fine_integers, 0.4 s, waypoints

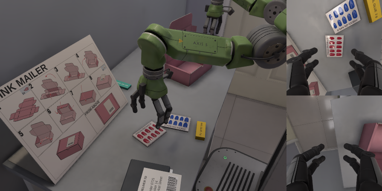R 411 -298 121, 0 0 -100, 0 100 0, 50, tips 19 -33 147, 18 33 147, -18 33 147, -18 -34 147. L 346 393 90, 1 5 -100, -98 21 0, 88, tips 18 52 147, 18 -52 147, -18 -52 147, -18 52 147. Base. Camera 33 893 612, 45 -66 -60, -83 -56 0
41117,-29791,12067,14,-31395,-15,4991,1859,-3278,14685,1842,3313,14686,-1842,3294,14680,-1842,-3360,14685,34603,39259,9001,-19551,24093,498,8794,1792,5201,14698,1842,-5193,14666,-1842,-5224,14692,-1842,5216,14681,0,0,0

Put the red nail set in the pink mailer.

41120,-29783,12071,14,-31394,-19,5001,1865,-3350,14675,1842,3275,14696,-1842,3256,14690,-1842,-3328,14680,34529,39333,1327,-19979,23723,539,8854,1797,5218,14696,1842,-5291,14652,-1842,-5258,14690,-1842,5250,14679,-3,-5,0
